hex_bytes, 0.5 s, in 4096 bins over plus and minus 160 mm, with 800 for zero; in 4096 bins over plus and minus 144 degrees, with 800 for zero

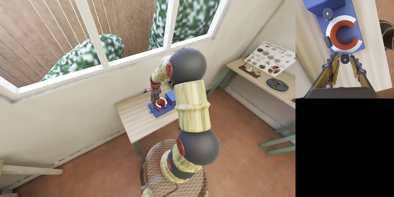R 58 774 541, 0 100 1, 20 1 -98, 33. Camera 920, 0 80 60, 100 0 0

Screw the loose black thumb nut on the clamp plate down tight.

8028048017FD804470C00
